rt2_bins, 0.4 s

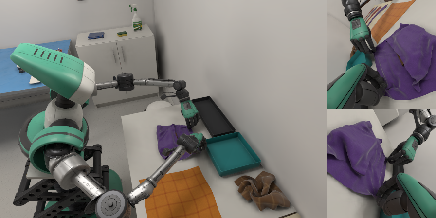R 661 -202 30, 42 -6 -91, 20 98 3, 0, tips 16 45 122, 21 56 125, 4 55 124, -13 51 122, -27 53 109. L 681 -17 24, 17 -3 -98, 1 100 -3, 0, tips 15 -49 120, 22 -57 126, 4 -52 123, -13 -51 122, -27 -52 110. Base. Camera 391 -791 802, 15 77 -63, 97 -24 -5

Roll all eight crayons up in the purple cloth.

0 125 129 134 130 136 128 255 128 128 128 128 128 128 128 128 128 128 128 128 128 128 128 126 128 136 130 133 128 255 128 128 128 128 128 128 128 128 128 128 128 128 128 128 128 128 128 128
